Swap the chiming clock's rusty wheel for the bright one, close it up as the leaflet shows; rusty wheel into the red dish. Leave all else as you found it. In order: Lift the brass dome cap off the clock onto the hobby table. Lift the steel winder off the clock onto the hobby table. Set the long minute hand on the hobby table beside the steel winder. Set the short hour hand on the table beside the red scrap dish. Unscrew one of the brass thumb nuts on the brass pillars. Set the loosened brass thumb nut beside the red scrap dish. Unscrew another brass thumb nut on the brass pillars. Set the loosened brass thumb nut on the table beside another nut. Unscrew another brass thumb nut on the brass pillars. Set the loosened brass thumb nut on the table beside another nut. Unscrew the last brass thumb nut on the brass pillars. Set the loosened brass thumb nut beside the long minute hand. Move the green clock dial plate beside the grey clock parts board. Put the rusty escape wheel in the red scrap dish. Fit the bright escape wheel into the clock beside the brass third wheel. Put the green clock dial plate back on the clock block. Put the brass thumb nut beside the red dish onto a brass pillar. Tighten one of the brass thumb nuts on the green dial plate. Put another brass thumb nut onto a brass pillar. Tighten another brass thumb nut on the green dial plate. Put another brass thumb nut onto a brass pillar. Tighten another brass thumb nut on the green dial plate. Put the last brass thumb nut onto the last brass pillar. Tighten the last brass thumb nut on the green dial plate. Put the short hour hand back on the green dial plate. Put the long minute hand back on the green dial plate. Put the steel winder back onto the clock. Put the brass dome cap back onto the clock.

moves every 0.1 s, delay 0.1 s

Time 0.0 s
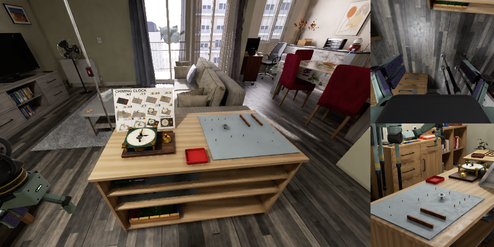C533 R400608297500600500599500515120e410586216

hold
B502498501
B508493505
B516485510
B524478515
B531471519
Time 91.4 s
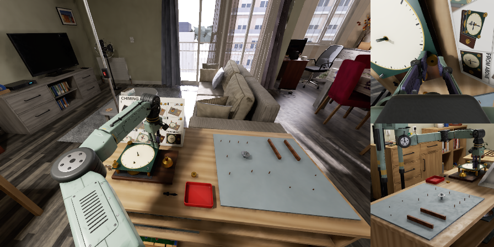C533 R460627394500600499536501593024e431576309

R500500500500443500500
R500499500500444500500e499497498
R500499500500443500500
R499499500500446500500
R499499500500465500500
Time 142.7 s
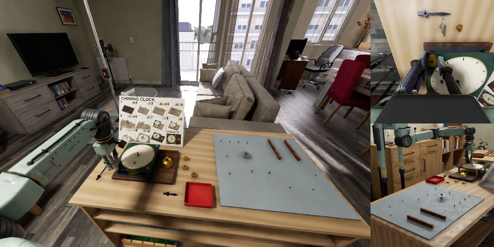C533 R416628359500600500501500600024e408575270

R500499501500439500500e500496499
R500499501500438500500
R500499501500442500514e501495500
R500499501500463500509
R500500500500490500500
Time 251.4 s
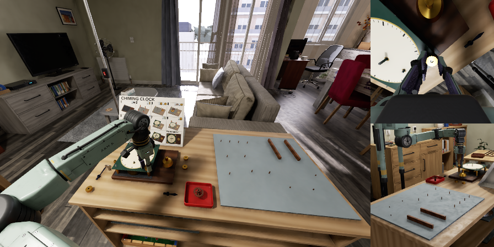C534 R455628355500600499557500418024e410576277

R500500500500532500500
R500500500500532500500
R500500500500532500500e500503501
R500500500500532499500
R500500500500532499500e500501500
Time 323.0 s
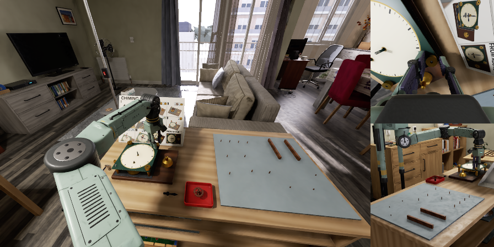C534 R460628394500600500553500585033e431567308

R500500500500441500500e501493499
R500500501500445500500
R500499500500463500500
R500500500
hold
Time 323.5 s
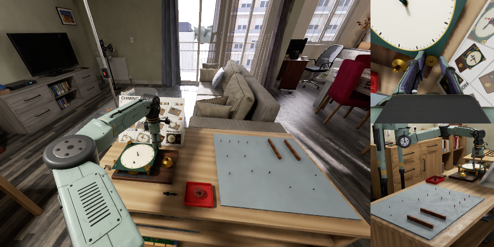C534 R460628394500600500471500596033e432565308

hold
R500500499501501500485
R499500499501504500500
R499500499500522500500e499499498
R500501500500541500500
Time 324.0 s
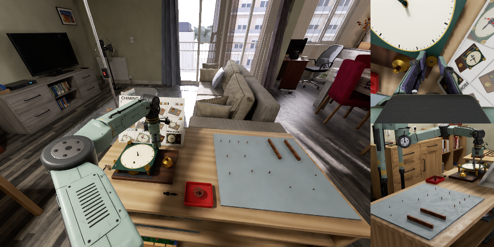C533 R460628394500600500476500597025e431565308

R500501501500552501500
R500501501500554500500e500504501
R500501501500555500500
R500501500501555500490
R500501500501554500500e498506500
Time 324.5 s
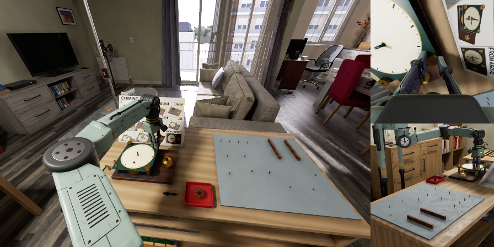C533 R460628394500600500563500578024e431567308

R500501500500554500500
R499501501500553500500e500504501
R499501501500554500500
R499501500500555500500e499504499
R499501500500553500500
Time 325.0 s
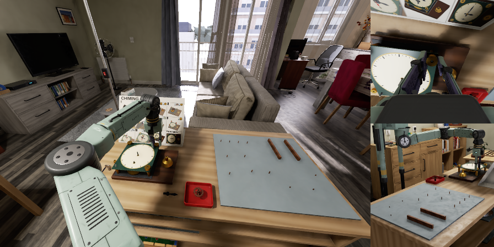C533 R460628394500600500600500502024e431570308

R499501501500546500500
R499501501500538500500e500502500
R499501501500533500500
R499501501500532500500
R499501501500532500500e499502498
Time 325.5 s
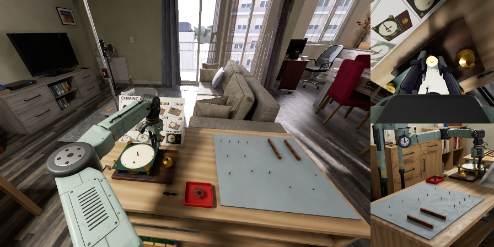C533 R460628394500600499569500427024e431571309

R499501501500532500500
R499501501500532500500
R499500501500532500500e500501500
R499500501500533499500
R499500501500533499500
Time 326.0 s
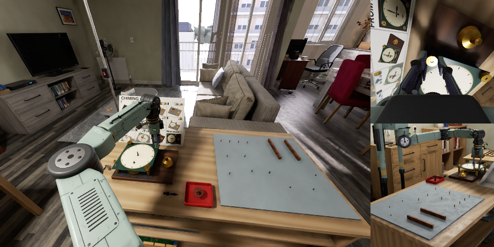C533 R460628394500600499517499401024e430572309

R499500501500532500500e500502500
R499500501500532500500
R499500501500532500500e500499499
R499500501501533500500
R500500501501533500500
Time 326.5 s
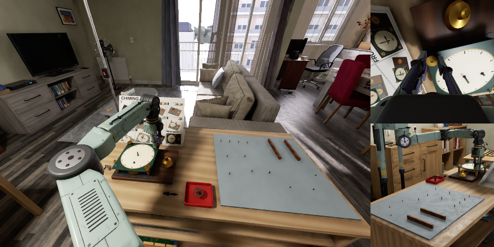C533 R459628394500600499461499408024e430573309

R500500501500533500500
R500500500500533500500e501500502
R500500500500533500500
R500500499500533500500
R500500500500489500500e500500500
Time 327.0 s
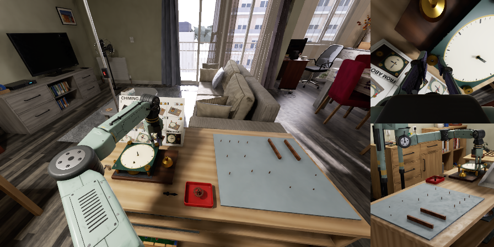C534 R459628394500600500417500444024e430574309

hold
hold
hold
hold
R500500500500499500514
hold
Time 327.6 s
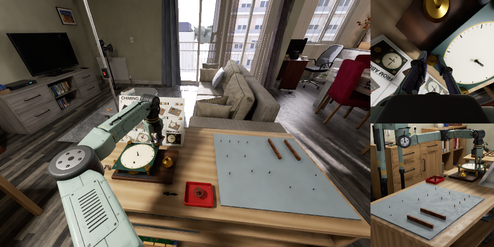C533 R459628394500600500426500433024e430574309

hold
hold
hold
hold
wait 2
R500491500500499500500
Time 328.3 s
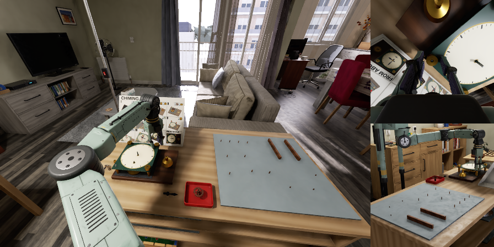C533 R459628394500600500426500433038e430574309

R497482498500495500504
R488476491500480500500
R477478483500465500500e485486479
R467483475500454500500e479486471
R461488470500450500500e476491466
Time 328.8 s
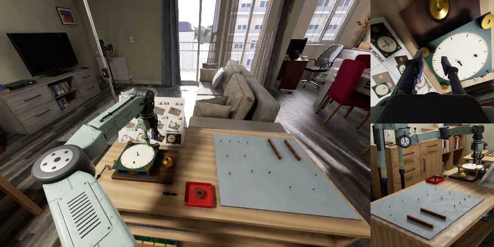C534 R455620390500600500446500416042e428570305

R459493468500448500500e476495463
R459496468499448499500e479494463
R459498468499448499500e482494465
R458500468499447500500e484494464
R460502468500449500500e485497464
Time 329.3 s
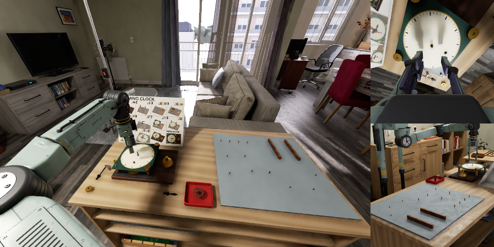C533 R431616373500600500543500410042e416566286

R458504467500447500500e487496464
R460506468499449500500e490497466
R459508468499448500500e492497469
R459510469500447500500e493498468
R461512469500448500500e494500470
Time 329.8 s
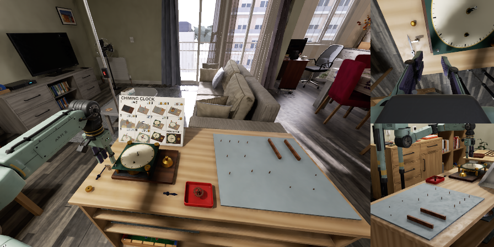C534 R410619356500600500598500482042e409564267

R461517469500448500500e494505472
R463521471500449500500e495507475
R470527477500452500500e497507480
R477530482500457500500e497510487
R487528490500470500500e498509492
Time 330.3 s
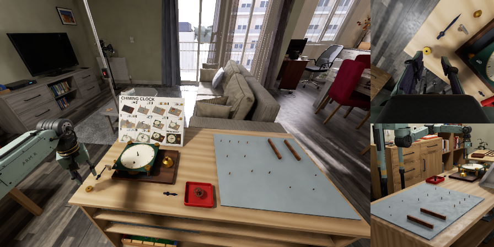C533 R392630342500600500575500566042e406566254

R495520496500484500500e499506497
R499511499500493500500e499505501
hold
hold
hold
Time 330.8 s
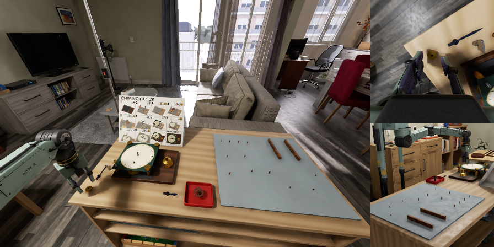C533 R389637340500600500558500581042e406570252

R501509501
R501518500
R501523500
R500519500
R500511500
R500504500
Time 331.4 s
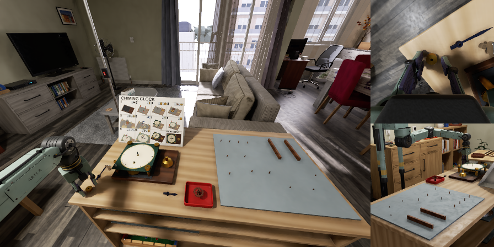C534 R390645340500600500559500581042e405574252

hold
R500500500500500501476
hold
hold
hold
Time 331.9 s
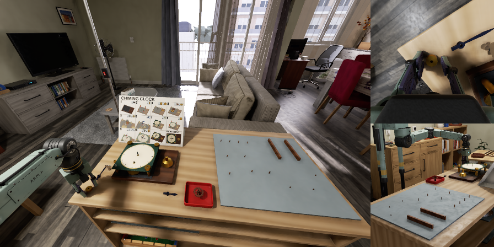C534 R390646340499600500559500581038e405575252

hold
hold
hold
hold
R500500500500500500490
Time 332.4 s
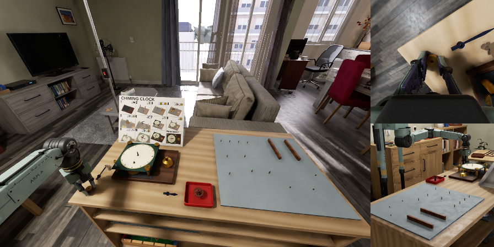C534 R390646340499600500559500581024e405575252

hold
hold
hold
hold
hold
R500490500500497500500
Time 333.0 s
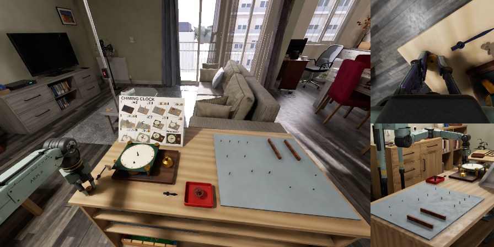C534 R390646340499600500559500581024e405575252

R502480501500491500500e502485501
R508468506500477500500
R516462511499463499500
R524457518500453499500e506473515
R530459521500449500500e508470519
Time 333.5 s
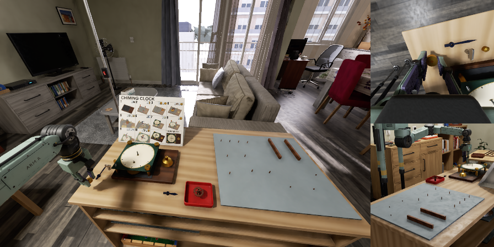C533 R393634343499600500531500595024e406567253

R535461524500447500500e510470522
R535466525500448499500e511474524
R535472526500451499500e510482525
R533481524500456500500e507495524
R524496517500469500500
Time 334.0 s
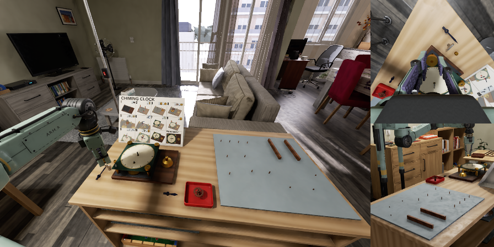C533 R412615356500600499438501578024e411554265

R512508508500482500500
R503509502500492500500
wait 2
R500500500
R500501500500499500500
R500508500501491499500
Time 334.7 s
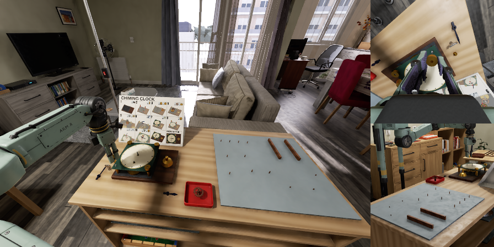C534 R417616359500600499421500561024e412555269

R499515500501484499500
R498521500501484500500
R499522500500490501500
R500519500500495500500
R500514500e499503500
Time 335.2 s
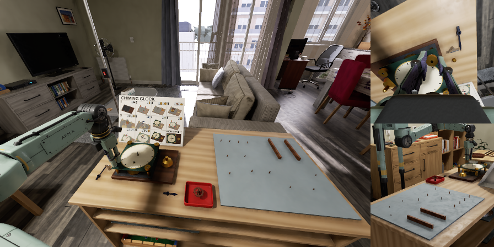C534 R416624359500600500410500544024e411558269

R500507500e500499499
Re500499499
hold
hold
R500501500501524500500
R500501500501549500500e497510499
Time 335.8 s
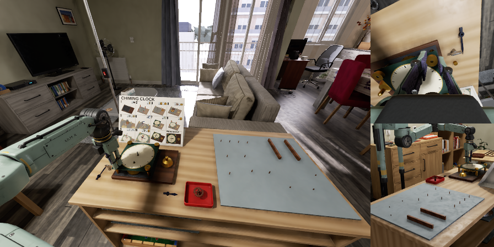C533 R416627359500600500410500543024e411559269

R500501500500561500500
R500501500500562500500e498509502
R501501500500562500500
R501501500501562500500e498508500
R501501500501561500500
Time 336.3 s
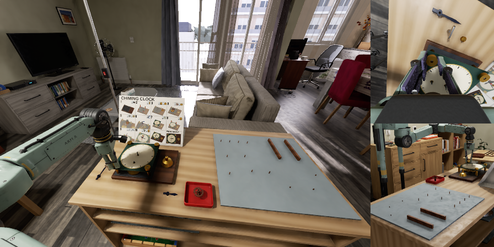C533 R416627359501600500486500599024e410564269

R500501500501561500500
R500501500500561500500e499507502
R500501500500561500500
R500501500500561500500e499506500
R500501500500560500500
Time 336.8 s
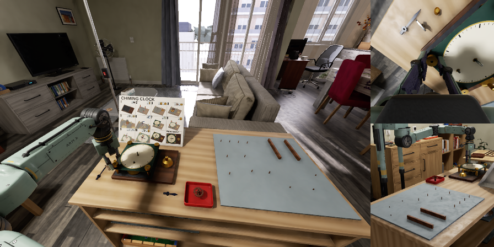C533 R417627359500600499582500557024e409568270

R500501500500561500500e499507500
R500501500500561500500
R500501500500560500500e499505498
R500501500500561500500
R500501500500560500500e499505498
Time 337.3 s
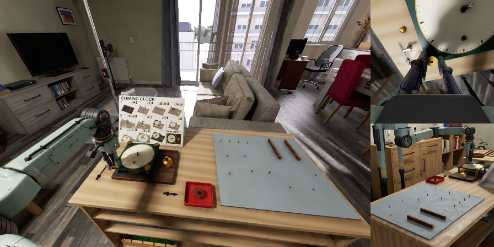C533 R417628359500600499593500464024e408572270

R500501500500561500500e500503500
R500501500500562500500
R500501500500561500500e499506498
R500501500500560500500e499504499
R500501500500561500500e499503499
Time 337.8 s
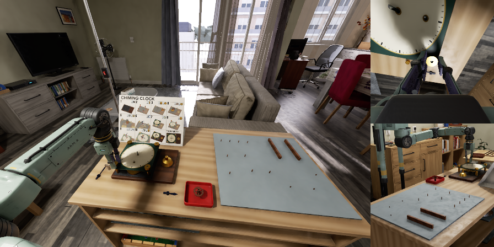C534 R417627359499600500500500400024e408574269

R500501500500562500500
R500501500500561500500e500502501
R500501500500562500500
R500501501500557500515e500503500
R500501500500537500509
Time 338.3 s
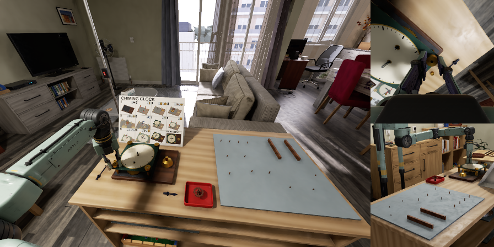C533 R416627359499600501411500454024e408576269

R500501500500511500500
R500500500500479500500
R500499500500454500500e500497500
R500499500500442500500
R500500500500439500500e501493501
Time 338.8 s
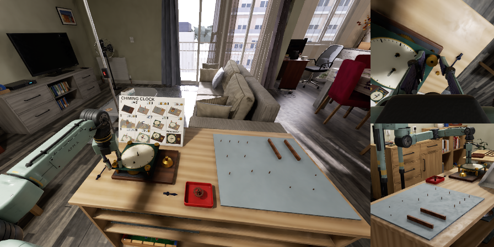C533 R416628359500600501407500464033e408576269

R500501500500439500500
R500499500500438500500e501494501
R501499500500440500500
R501500499500440500500e500497500
R500501500500439500500e500496499
